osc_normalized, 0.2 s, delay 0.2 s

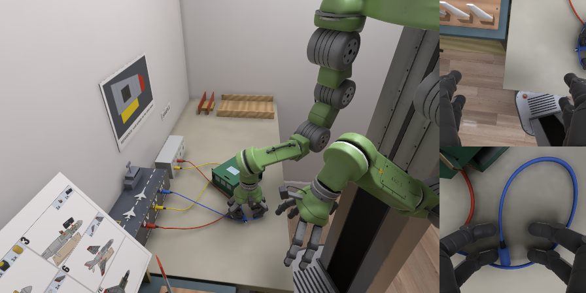R 371 -88 2, -1 -4 -100, -99 14 0, 35, tips 19 -25 131, 18 26 131, -18 25 131, -18 -26 131. L 346 152 188, 34 -6 -94, -29 -96 -5, 126, tips 18 74 147, 18 -74 147, -18 -74 147, -18 74 147. Base. Camera 596 500 732, -18 -80 -57, -97 24 -3

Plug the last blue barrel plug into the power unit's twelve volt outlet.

[0.001, 0.006, 0.002, 0.000, 0.000, 0.000, 0.44, 0.000, 0.000, 0.000, 0.000, 0.000, 0.000, 0.000, 0.000, 0.000, 0.000, 0.000, 0.000, 0.000, 0.000, 0.000, 0.000, 0.000, 0.000, -1.00, 0.000, 0.000, 0.000, 0.000, 0.000, 0.000, 0.000, 0.000, 0.000, 0.000, 0.000, 0.000, 0.000, 0.000, 0.000]
